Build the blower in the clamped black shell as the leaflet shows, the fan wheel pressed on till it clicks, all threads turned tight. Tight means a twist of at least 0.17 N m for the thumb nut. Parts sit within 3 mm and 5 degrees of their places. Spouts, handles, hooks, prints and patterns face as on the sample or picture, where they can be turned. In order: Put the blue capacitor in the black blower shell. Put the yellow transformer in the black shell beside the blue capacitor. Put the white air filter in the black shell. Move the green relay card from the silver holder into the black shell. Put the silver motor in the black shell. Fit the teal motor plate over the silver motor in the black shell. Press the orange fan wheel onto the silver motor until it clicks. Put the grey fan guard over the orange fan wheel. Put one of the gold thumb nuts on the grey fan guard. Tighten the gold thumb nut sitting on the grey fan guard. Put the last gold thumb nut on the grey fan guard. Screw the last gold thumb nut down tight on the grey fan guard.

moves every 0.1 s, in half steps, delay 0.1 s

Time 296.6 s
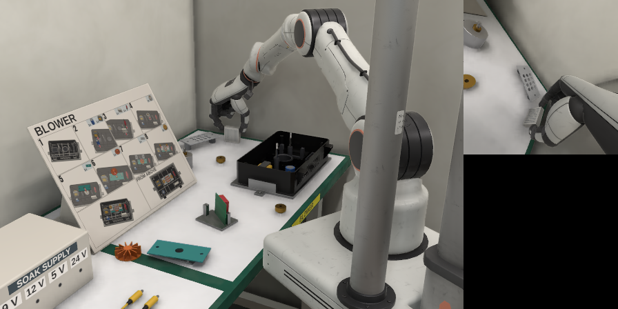C522 R500648671513594530408500539030t521531677i521604678m509562605r486557593l470555585e549552548

Rt500501500i500499500
Rt501506499i501494499m500500498r500500499l500500498
Rt501511498i501488498m500499495r500500496l501500496
Rt501515497i501485497
R501496498m500500495r500500496l501501496
R501484498t501516497i502485497m500500495r500500496l501501496
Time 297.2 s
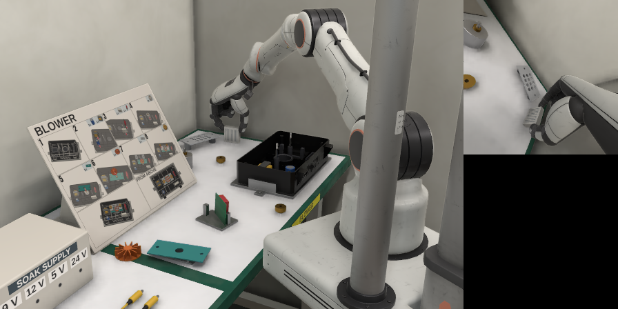C522 R500648671513594530408500539027t521533677i521601678m509561600r486557589l470556580e549552548

R504468495499504502500r500500496
R518450486499516502500m500500496r499501496l500501497
R537442479500530500500m500500496r499501496l500501497
R548442470501538498500m500500496r500501496l500501497
R556452462501544498500m500501496r500501496l500501497
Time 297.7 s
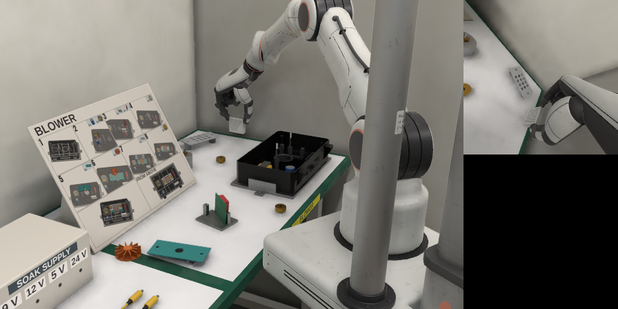C522 R507636667518594527418500557027t521534677i522601678m509561593r486558583l470558575e551538541

R556460462500542500500
R554468463501540498500m500502498r499502498l500501498
R552474463499538498500
R548476462499536498500
R548480462499538498500m500501499r500502499l500501500
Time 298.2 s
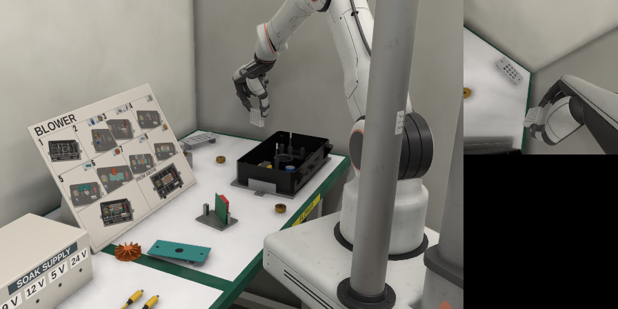C522 R524627655527595518447499585028t521534677i522601678m509563589r486560580l469559572e553524529

R551482458499540496500
R557480454499544496500
R563480447499550498500
R568484442499552498500
R567490440497552495500
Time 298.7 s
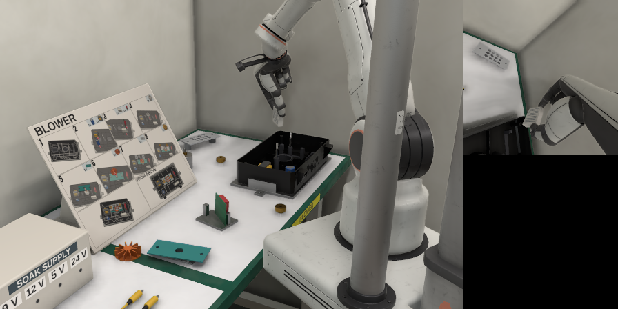C522 R539623642532595506485499599028t521534677i522601678m509564589r486561579l469560572e555515518

R565496439497554495500
R563504439497554495500
R560518436497554497500
R555536438497552497500
R543548450497546497500
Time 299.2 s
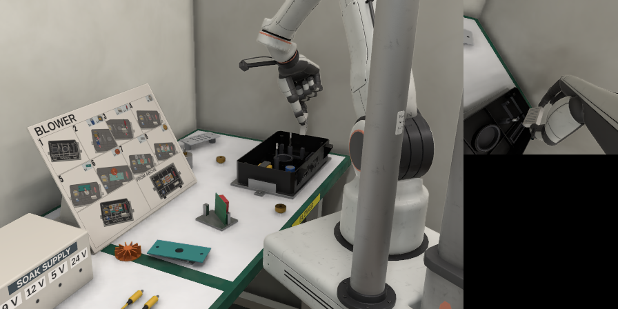C522 R556628623530595487538501593028t521534677i522601678m509564589r486561579l469560572e556513514

R525550470497532497500
R510544486497518495500
R504536493
R501522496
R501508498500500500500
